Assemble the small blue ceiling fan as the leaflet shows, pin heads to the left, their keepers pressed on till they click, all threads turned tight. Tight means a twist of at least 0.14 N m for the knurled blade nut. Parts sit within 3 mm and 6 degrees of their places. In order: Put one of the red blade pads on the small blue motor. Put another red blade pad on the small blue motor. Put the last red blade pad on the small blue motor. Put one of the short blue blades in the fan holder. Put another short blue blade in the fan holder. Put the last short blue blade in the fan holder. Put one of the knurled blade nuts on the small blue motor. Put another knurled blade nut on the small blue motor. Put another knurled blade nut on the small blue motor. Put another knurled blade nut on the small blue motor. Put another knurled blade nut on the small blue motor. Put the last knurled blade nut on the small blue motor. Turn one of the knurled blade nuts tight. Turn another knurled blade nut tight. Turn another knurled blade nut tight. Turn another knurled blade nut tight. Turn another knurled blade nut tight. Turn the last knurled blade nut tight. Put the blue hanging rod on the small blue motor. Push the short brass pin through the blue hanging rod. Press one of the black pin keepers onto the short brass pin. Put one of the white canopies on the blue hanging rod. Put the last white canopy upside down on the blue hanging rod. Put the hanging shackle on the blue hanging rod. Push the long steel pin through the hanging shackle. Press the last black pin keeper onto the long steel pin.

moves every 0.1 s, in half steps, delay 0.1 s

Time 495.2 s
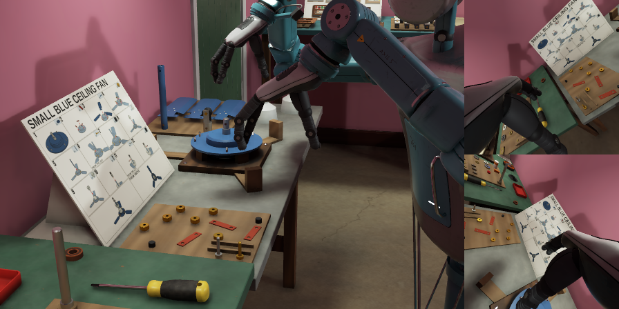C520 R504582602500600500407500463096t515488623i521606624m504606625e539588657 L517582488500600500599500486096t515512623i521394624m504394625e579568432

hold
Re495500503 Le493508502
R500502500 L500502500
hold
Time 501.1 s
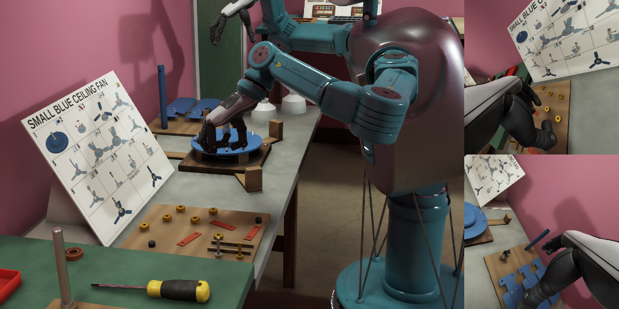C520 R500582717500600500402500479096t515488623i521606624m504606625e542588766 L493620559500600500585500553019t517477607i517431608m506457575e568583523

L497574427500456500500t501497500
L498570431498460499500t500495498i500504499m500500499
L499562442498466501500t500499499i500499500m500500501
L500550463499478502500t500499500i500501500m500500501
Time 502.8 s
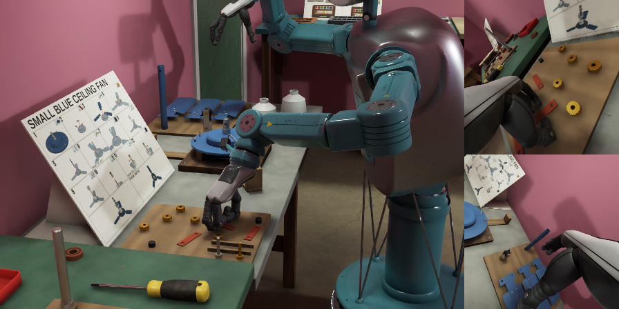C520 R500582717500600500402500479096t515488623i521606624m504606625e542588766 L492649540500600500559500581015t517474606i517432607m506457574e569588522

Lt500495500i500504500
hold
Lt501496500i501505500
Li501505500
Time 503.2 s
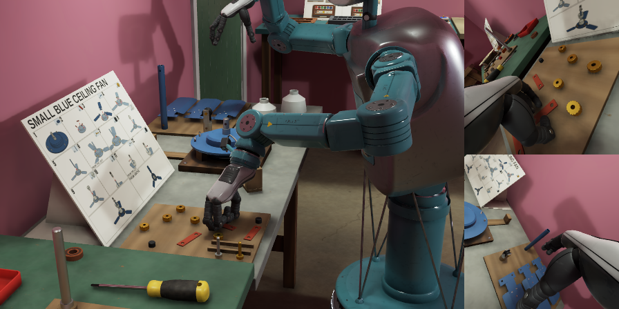C520 R500582717500600500402500479096t515488623i521606624m504606625e542588766 L492649540500600500559500581009t517470606i518436607m506457574e569588522

Lt500499500i500505500
Lt500498500i500504500
Lt500497500i500505500
Lt500497500
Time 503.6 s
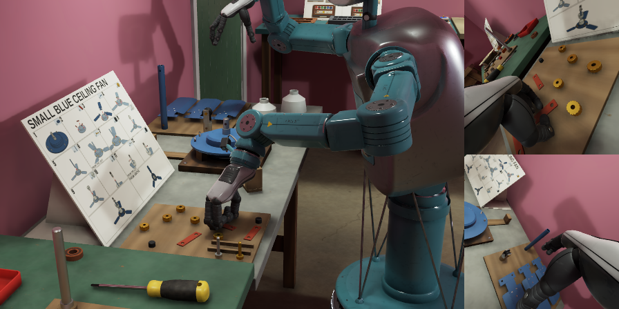C520 R500582717500600500402500479096t515488623i521606624m504606625e542588766 L492649540500600500559500581004t518468607i518441608m506457574e569588522

Lt500500499i500501500
Lt500499498i500502498m500500499
Lt501497498i501503498m500500497
hold
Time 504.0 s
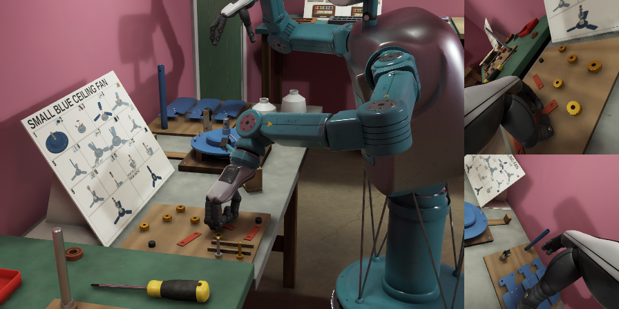C520 R500582717500600500402500479096t515488623i521606624m504606625e542588766 L492649540500600500559500581004t518468606i518441608m506457573e569588522

L500500500t500497499i501504499m500500497
L500498500m500500497
L500492500m500500497
L500486500
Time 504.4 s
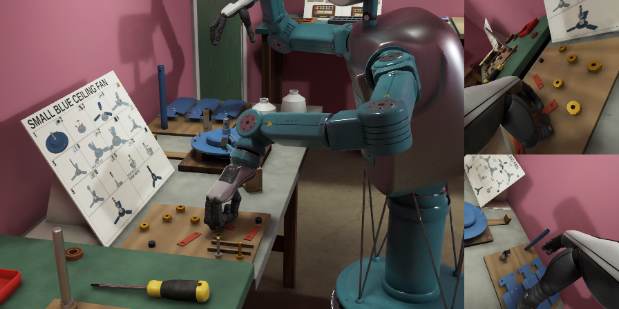C520 R500582717500600500402500479096t515488623i521606624m504606625e542588766 L492648540500600500559500581004t518468607i519441608m506457569e569588522

L500480500i500504498m500500497
L498476499
L498476499
L500478500m500499498
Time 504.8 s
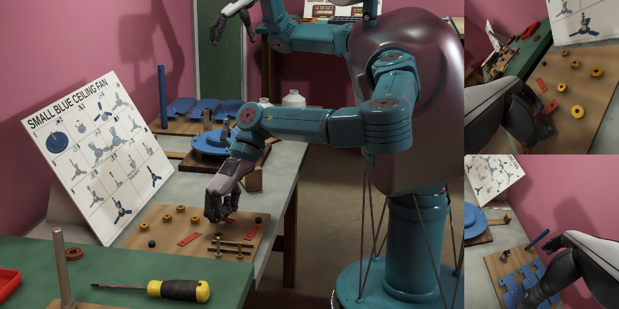C520 R500582717500600500402500479096t515488623i521606624m504606625e542588766 L492644540500600500559500581004t518468607i518441608m506457566e569587522

L500484500
L500492500
hold
hold
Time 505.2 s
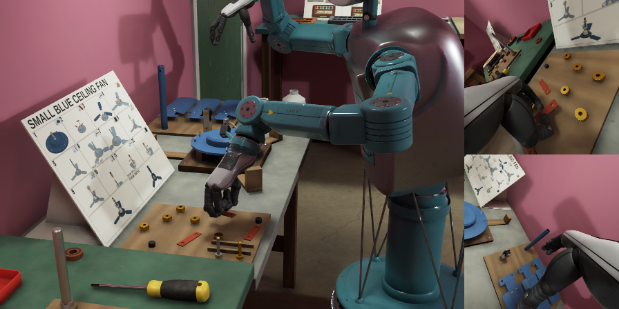C520 R500582717500600500402500479096t515488623i521606624m504606625e542588766 L492642540500600500559500581004t518468607i518441608m506456565e569586522

L501484511500508500500
L503464526501520498500
L507444543503536497500
L507432558503548497500
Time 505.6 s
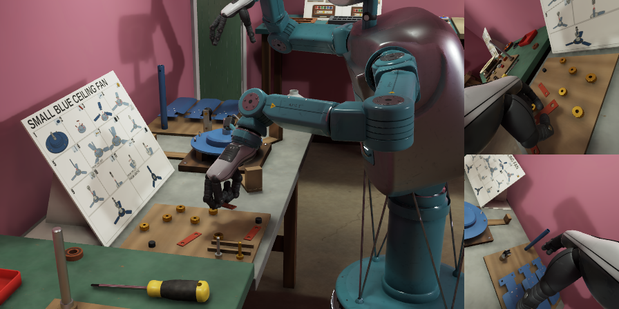C520 R500582717500600500402500479096t515488623i521606624m504606625e542588766 L493635545501600501570499571004t518468607i518441608m506456565e571585522

L509426569503556497500
L510426573503560497500
L509434575503562495500
L509446577503562495500
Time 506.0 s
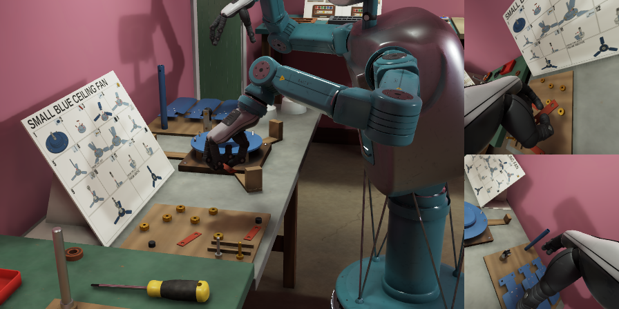C520 R500582717500600500402500479096t515488623i521606624m504606625e542588766 L495619561504600501593496535004t518468607i518441608m506456565e571582522

L509460577503562495500
L510470577503562495500e475488510
L511480575502562492500
L509490577502562494500
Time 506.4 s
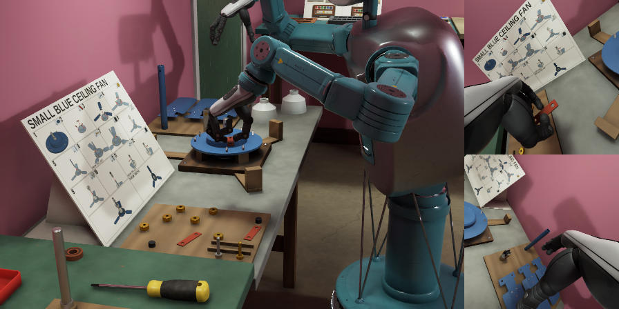C520 R500582717500600500402500479096t515488623i521606624m504606625e542588766 L497612577509600499599491490004t518468607i518441608m506456565e566580523

L509496577502562494500
L509500577500562494500
L510500577500562494500
L510500577499562496500
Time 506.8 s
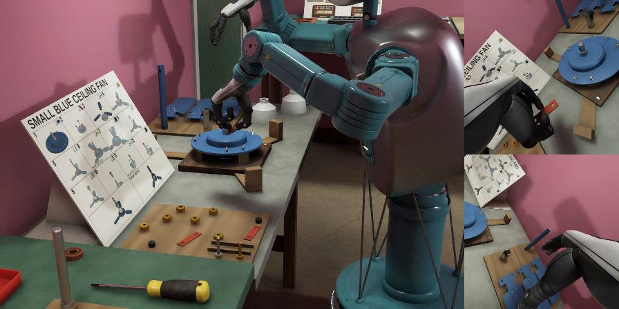C520 R500582717500600500402500479096t515488623i521606624m504606625e542588766 L499612594512599494583487447004t518468607i518441608m506456565e556581528

L510500577499562496500e446500533
L510502577497562495500e442496540
L510500577497562497500
L512500578497562497500
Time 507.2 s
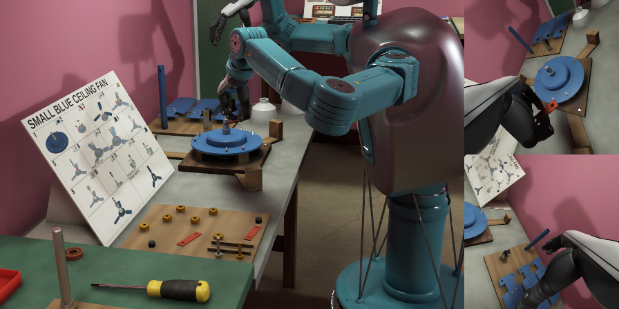C520 R500582717500600500402500479096t515488623i521606624m504606625e542588766 L501612610510599487550483415004t518468607i518441608m506456565e543581537

L512502578497562497500
L511504575495562497500
L511510575494562498500
L512518578496562499500
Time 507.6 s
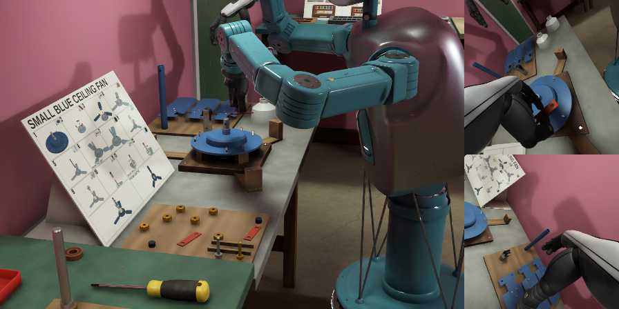C520 R500582717500600500402500479096t515488623i521606624m504606625e542588766 L503613626505598479506479402004t518468607i518441608m506456565e529582551

L512526578496562499500
L513534576496562501500e458508586
L515540576496562501500e466508588
L513544574496560501500
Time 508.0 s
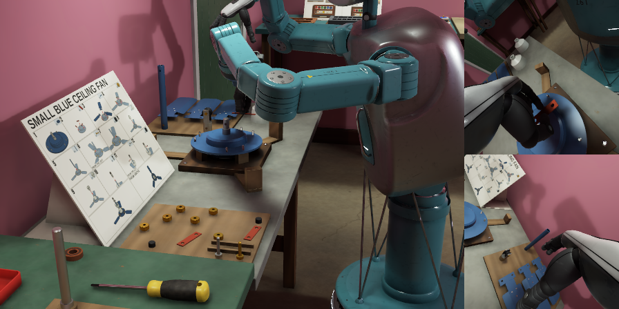C520 R500582717500600500402500479096t515488623i521606624m504606625e542588766 L505620643495597476462476411004t518468607i518441608m506456565e520584570

L514548572495558503500
L511548567495554503500
L507540543498538501500
L503532519499518502500
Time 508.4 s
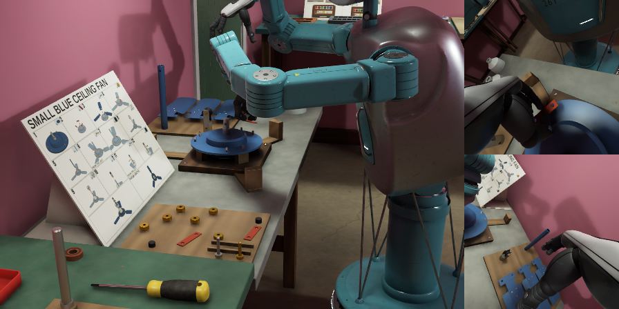C520 R500582717500600500402500479096t515488623i521606624m504606625e543588766 L507629656485596477432473432004t518468607i518441608m506456565e517588587

L501520504
hold
hold
L500500500
L500502500
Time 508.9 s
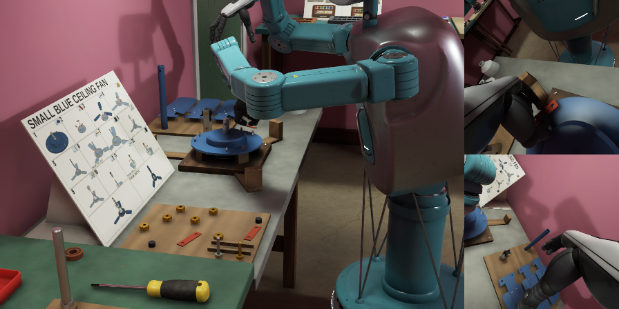C520 R500582717500600500402500479096t515488623i521606624m504606625e543588766 L507632657484596477431473433004t518468607i518441608m506456565e517589588

L500508500499500498500
L500516500
L500520500
L500518500498500499500
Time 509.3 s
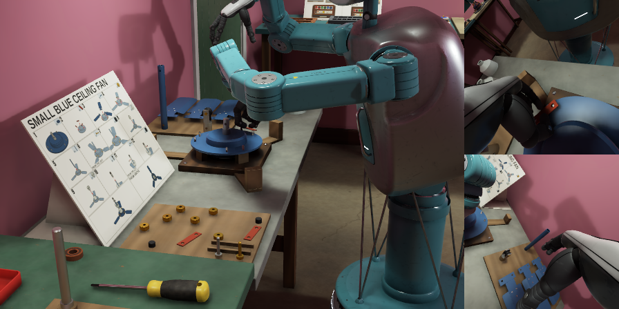C520 R500582717500600500402500479096t515488623i521606624m504606625e543588766 L507635657485596477431473433004t518468607i518441608m506456565e517591588

hold
hold
hold
Lt500499499i501502499
Lt500501500i500501500
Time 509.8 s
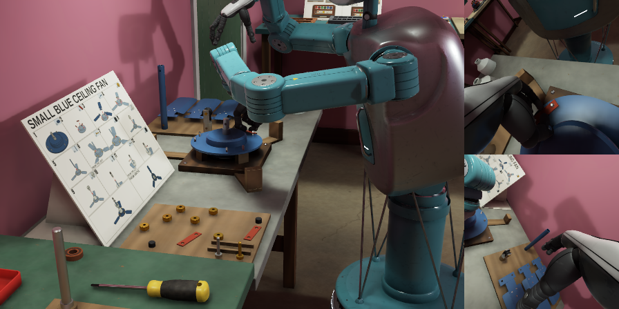C520 R500582717500600500402500479096t515488623i521606624m504606625e543588766 L507636657485596476431473434004t518468607i518441608m506456565e517591588

Li500499500
Lt500502500i500498500
Lt500503500i499495500m500500501
Lt499505501i499494500m500501505
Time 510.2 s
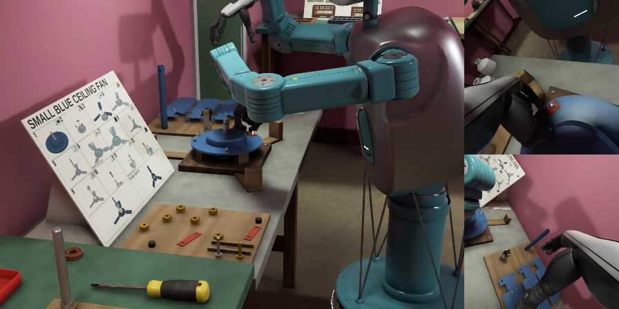C520 R500582717500600500402500479096t515488623i521606624m504606625e543588766 L507636657485596476431472434008t518470607i518439608m506456565e517591588

Lt499503500m500501507
Lm500500506
L499490498m500500504
L499470496m500500503
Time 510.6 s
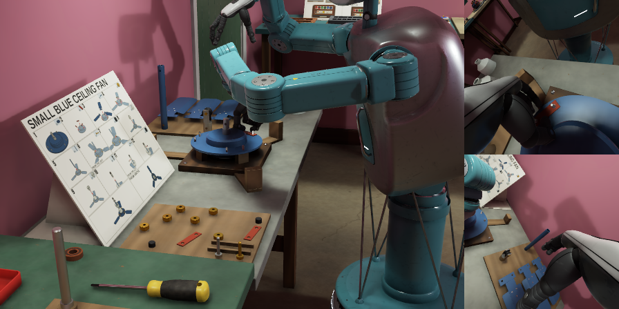C520 R499582717500600500402500479096t515488623i521606624m504606625e543588766 L507634656485596476431472434012t517473607i517434608m506457573e517591588

L500458477502490499500t500499499
L498460444504474499500t500499500e506480429
L496466412505460497500
L496468398507454498500
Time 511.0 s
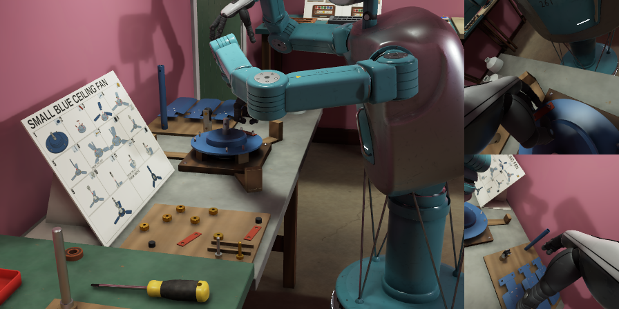C520 R499582717500600500402500478096t515488623i521606624m504606625e542588766 L507627645490597476443475422011t517472607i517434608m506457574e519587575

L496474391507452498500
L496480389507452498500
L496488389507450498500e567496387
L497494387506450500500e581492391
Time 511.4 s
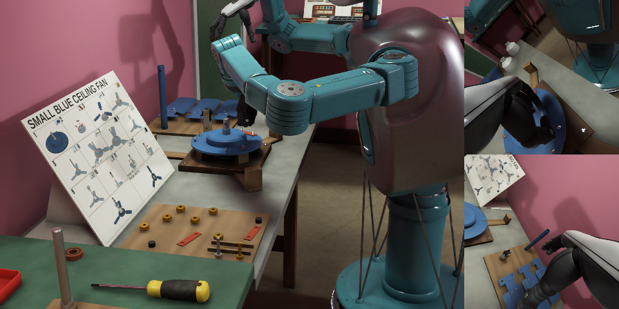C520 R500582717500600500402500478096t515488623i521606624m504606625e542588766 L507622622499598480474480405011t517472607i517434608m506457574e531587550

L497496387506450500500
L497498387506450500500
L497500387506450500500
L497500387506450502500
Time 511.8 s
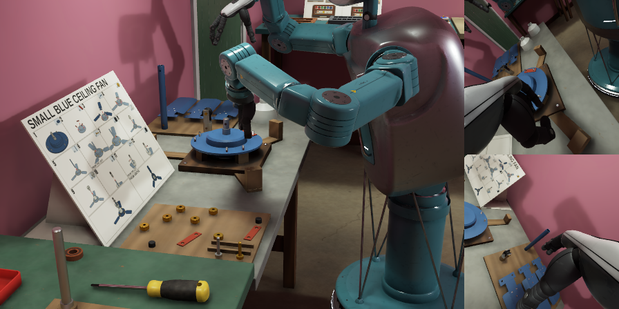C520 R499582717500600500402500478096t515488623i521606624m504606625e542588766 L507622598505599486511485402011t517472607i517434608m506457574e551586531

L499500388505450503500
L499500386505452503500
L499502388505452503500
L499508388505450505500
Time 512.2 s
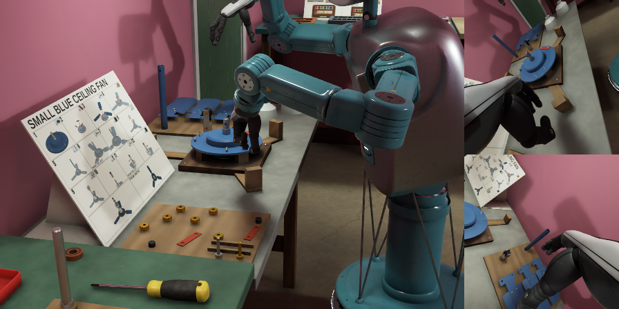C520 R500582717500600500402500478096t515488623i521606624m504606625e542588766 L507622574506600493546491412011t517472607i517434608m506457574e573583521

L499516388505450505500
L498526390505452505500
L499538396503454505500
L498548400500456506500e554494498
